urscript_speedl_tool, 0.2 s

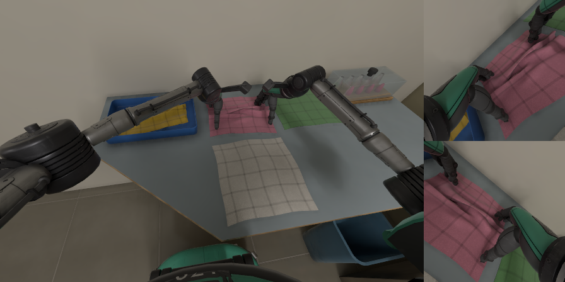R 209 452 493, -7 100 -6, -24 5 97, 96, tips 15 -12 123, 21 106 124, 4 102 126, -13 107 122, -28 104 103. L 28 453 469, 9 99 -5, -5 -5 -100, 96, tips 15 13 123, 21 -106 124, 4 -107 125, -12 -107 121, -29 -105 102. Base. Head -9 46. Camera 471, 1 80 61, 100 -2 0

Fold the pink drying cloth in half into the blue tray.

speedl(in_tool([-0.004, 0.021, -0.005, 0.00, 0.00, 0.00]), a=5) # right
rq_move(0) # right
set_thumb([0.000, 0.000, 0.000]) # right
set_index([0.000, 0.000, 0.000]) # right
set_middle([0.001, 0.007, -0.001]) # right
set_ring([0.000, 0.000, 0.000]) # right
set_little([0.000, 0.000, 0.000]) # right
speedl(in_tool([-0.006, -0.029, -0.002, 0.00, 0.00, 0.00]), a=5) # left
rq_move(0) # left
set_thumb([0.000, 0.000, 0.000]) # left
set_index([0.000, 0.000, 0.000]) # left
set_middle([-0.001, -0.006, -0.004]) # left
set_ring([0.000, 0.000, 0.000]) # left
set_little([0.000, 0.000, 0.000]) # left
set_base([0.000, 0.000, 0.00])
set_head([0.00, 0.00])
